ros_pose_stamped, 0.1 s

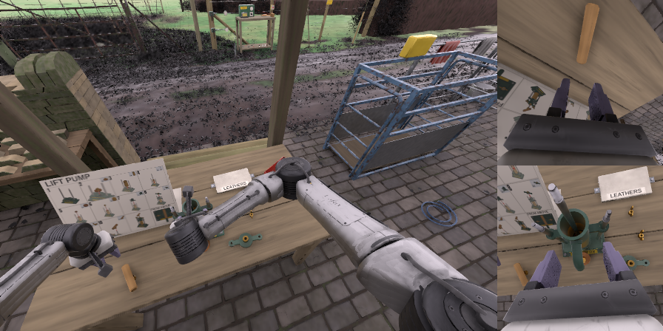R 523 -85 994, 62 -25 -74, -37 -93 0, 70. L 657 189 884, 0 0 -100, -2 100 0, 34. Base. Camera 219 -52 1521, 50 -45 -74, -66 -75 0
right_pose: {position: {x: 0.5226, y: -0.0852, z: 0.9945}, orientation: {x: 0.916, y: -0.176, z: 0.354, w: 0.070}}
right_gripper: {position: 0.0696}
left_pose: {position: {x: 0.6572, y: 0.1886, z: 0.8843}, orientation: {x: -0.009, y: 1.000, z: -0.001, w: 0.001}}
left_gripper: {position: 0.0337}
base: {forward: 0.0000, left: 0.0000, turn_left: 0.000}

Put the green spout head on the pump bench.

right_pose: {position: {x: 0.5485, y: -0.0851, z: 0.9848}, orientation: {x: 0.920, y: -0.190, z: 0.337, w: 0.070}}
left_pose: {position: {x: 0.6569, y: 0.1876, z: 0.8841}, orientation: {x: -0.009, y: 1.000, z: -0.002, w: 0.000}}
base: {forward: 0.0000, left: 0.0001, turn_left: 0.000}
